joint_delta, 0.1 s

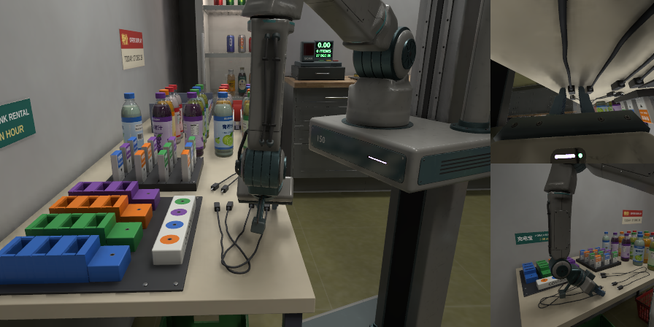R joints -21 58 0 118 -38 52 -3, 353 -5 16, -38 -66 -65, 87 -50 0, 24. Torso joints 591. Base. Camera 706 686 357, -38 -87 -30, -92 40 0

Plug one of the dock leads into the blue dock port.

R500500500500500500500476 B500500500
